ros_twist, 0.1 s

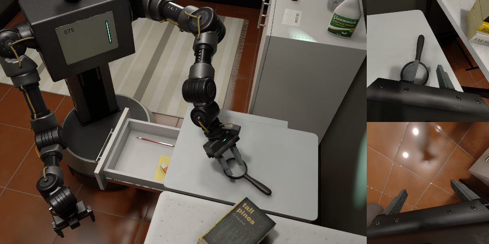R 578 -315 469, 0 0 -100, 0 100 0, 110. L 789 214 743, 67 16 -72, 22 -98 -1, 46. Camera 1219 -238 1708, -54 33 -77, 51 86 0

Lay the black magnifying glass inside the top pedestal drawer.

right_twist: {linear: {x: 0.000, y: 0.000, z: 0.000}, angular: {x: 0.00, y: 0.00, z: 0.00}}
right_gripper: {position: 0.110}
left_twist: {linear: {x: 0.182, y: 0.116, z: -0.018}, angular: {x: 0.04, y: -0.08, z: 0.15}}
left_gripper: {position: 0.046}
